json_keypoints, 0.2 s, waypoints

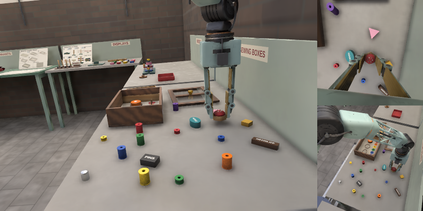R 634 -709 50, 0 0 -100, -8 -100 0, 44. Base. Camera -100 -518 328, 95 3 -31, 0 -100 -9
{"arm": {"points": [633.9, -708.9, 169.8, 636.6, -677.2, 49.8, 631.4, -740.7, 49.8]}, "base": [0.0, 0.0, 0.000]}

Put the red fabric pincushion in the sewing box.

{"arm": {"points": [650.2, -681.8, 204.8, 653.0, -654.6, 84.7, 646.8, -709.3, 84.8]}}
